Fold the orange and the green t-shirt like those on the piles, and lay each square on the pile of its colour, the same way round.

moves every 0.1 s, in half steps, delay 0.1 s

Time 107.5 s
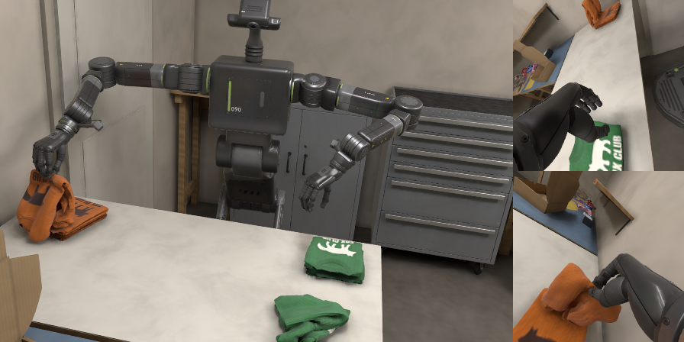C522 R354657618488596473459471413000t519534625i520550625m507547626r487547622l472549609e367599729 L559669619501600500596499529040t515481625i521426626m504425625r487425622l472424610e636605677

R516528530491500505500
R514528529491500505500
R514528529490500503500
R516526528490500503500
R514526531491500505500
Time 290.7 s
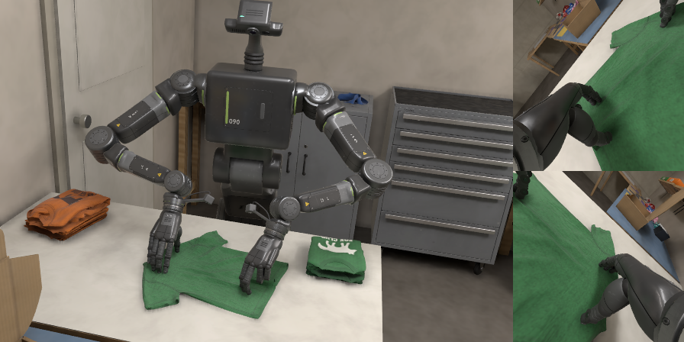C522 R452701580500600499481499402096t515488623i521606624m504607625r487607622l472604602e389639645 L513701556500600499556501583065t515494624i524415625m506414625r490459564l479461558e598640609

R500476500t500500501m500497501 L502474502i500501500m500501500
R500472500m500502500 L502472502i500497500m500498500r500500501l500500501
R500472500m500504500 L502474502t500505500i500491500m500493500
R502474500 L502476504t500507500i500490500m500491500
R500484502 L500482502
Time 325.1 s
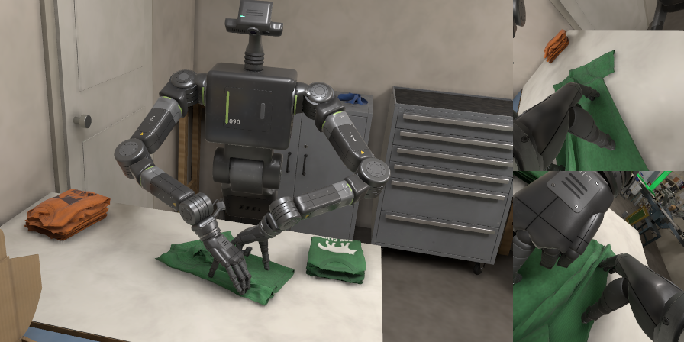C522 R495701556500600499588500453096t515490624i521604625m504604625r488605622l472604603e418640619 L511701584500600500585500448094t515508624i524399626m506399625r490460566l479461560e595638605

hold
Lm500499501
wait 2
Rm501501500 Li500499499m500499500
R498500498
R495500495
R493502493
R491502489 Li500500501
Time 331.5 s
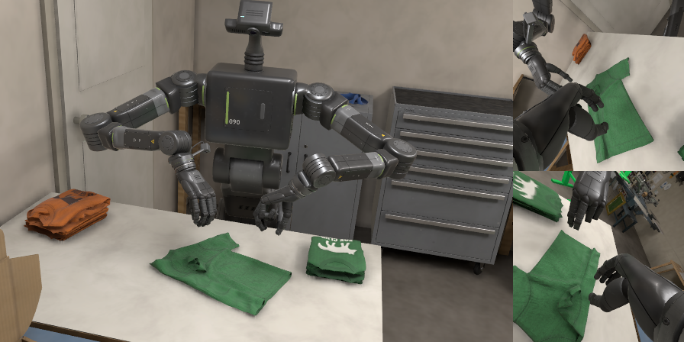C522 R473663576497600493574498433030t515525624i521569625m504569625r488570622l472572609e389624633 L523668574487597480590502456030t515476625i523431626m506431625r490460566l478461560e613623611

R504482552496506502500 L516484496492498503500
R502484552494508503500 L516486496493498505500
R504486552494508503500 L516486498495498505500
R504486552496506500500 L516488498495498505500
R504488552496506500500e495496507 L514490496495498505500
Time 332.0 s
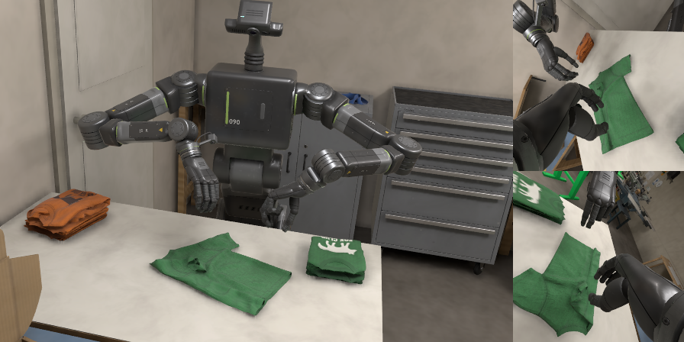C522 R474660588494599489570496429030t515524624i521569625m504569625r488570622l472572609e386625636 L527664573485595474590503457030t515476625i523431626m506431625r490460566l478461560e618622615

R504490552496508502500 L514492496494498503500
R506490552496506502500 L514492496494498503500
R508492545496504502500 L512494497494498503500
R504496530498504502500 L510494497496498502500
R502498514 L506496499498500502500
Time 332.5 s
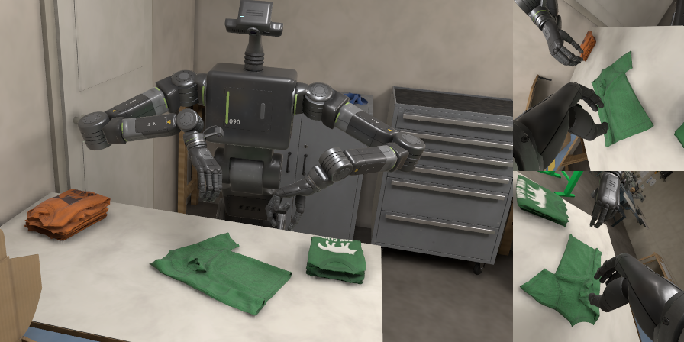C522 R476657601492599485566494425030t515524624i521569625m504569625r488570622l472572609e386625637 L531662571482593469591504459030t515476625i523431626m506431625r490460566l478461560e621620619

hold
hold
hold
hold
R500500500 L498500502
R500510500e507530505 L498508500e498520500
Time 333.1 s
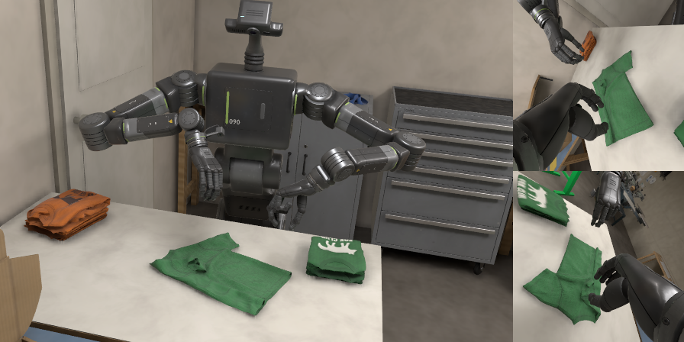C522 R476657602492599486565495425030t515524624i521569625m504569625r488570622l472572609e386626636 L531662571481593469591504458030t515476625i523431626m506431625r490460566l478461560e622620620

R500526500e524598515 L498524500e494550503
R500546498502500500500e526620517 L498542502e494572503
R498562498504500500500e514594512 L498552502e494580503
R498566496506500499500e502566504 L500552500e494576503
R498562498506500499500e498556498 L500548500e496568500
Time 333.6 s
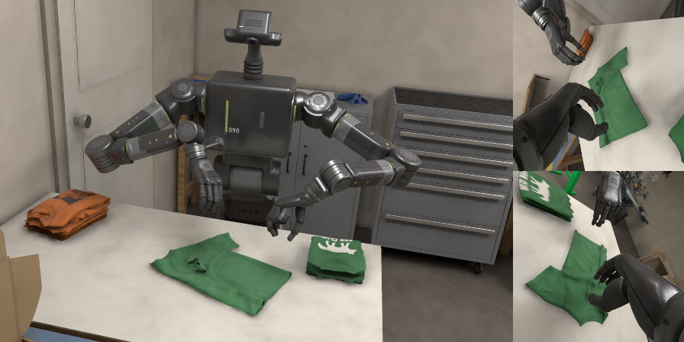C522 R476668601492599488566496425030t515524624i521569625m504569625r488570622l472572609e390645639 L531672571481593469591505458030t515476625i523431626m506431625r490460566l478461560e621633620

R498558498504500500500e499552494 L498542500e498562498
R498560498504500500500e499554494 L498542500e498562496
R500560498506500499500e499558494 L500540500e498564496
R500550500e501554488 L500530502e498562496
R500526500502500500500e500536486 L498512502e497546494
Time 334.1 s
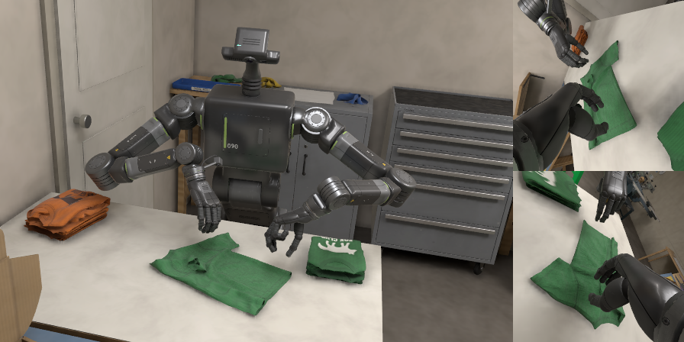C522 R476685601493600493566500424030t515524624i521569625m504569625r488570622l472572609e390660639 L531684571481593469591505458030t515476625i523431626m506431625r490460566l478461560e620650620

Le498524498
hold
hold
hold
hold
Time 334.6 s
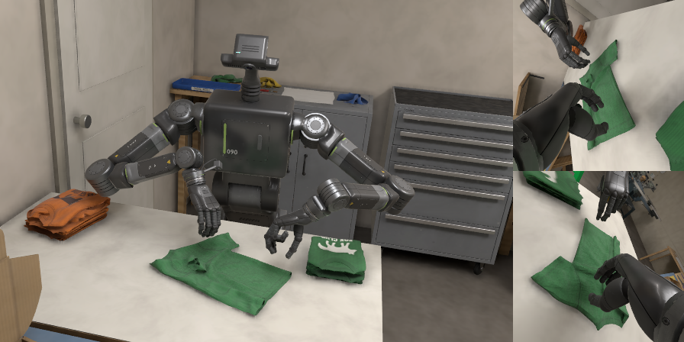C522 R476686601493600493566500425030t515524624i521569625m504569625r488570622l472572609e390664637 L531684571481593468591504458030t515476625i523431626m506431625r490460566l478461560e620656619

hold
L500498496 B498500500
L499498492 B496500500
L497498488 B493500500
L496498484 B491500500
L496498480 B489500500
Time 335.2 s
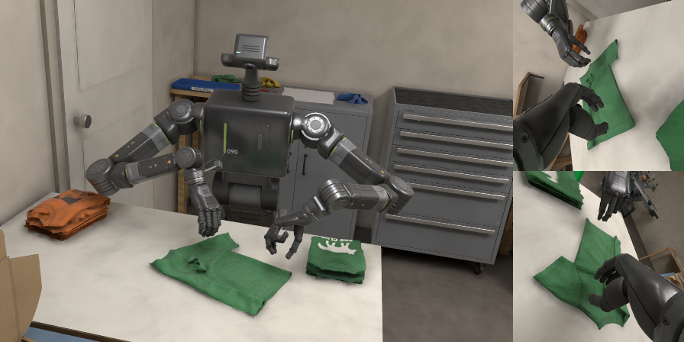C522 R476687602493600494566500424030t515524624i521569625m504569625r488570622l472572609e390664638 L531685571481593469591505458030t515476625i523431626m506431625r490460566l478461560e619657620

L497498476 B487500500
L497498472 B486500500
L495498472 B485500500
L495498472 B485500500
L495498472 B485500500
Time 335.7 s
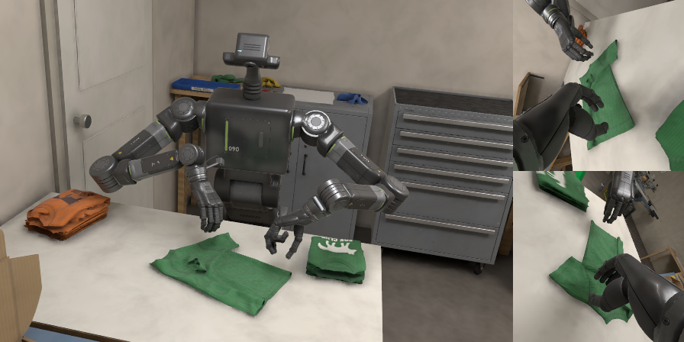C522 R477687609493600494566500424030t515524624i521569625m504569625r488570622l472572609e391664645 L531685571481593469591505458030t515476625i523431626m506431625r490460566l478461560e616658623

L497498472 B486500500
L495498474 B488500500
L496498480 B490500500
L496500484 B492500500
L499500488 B493500500
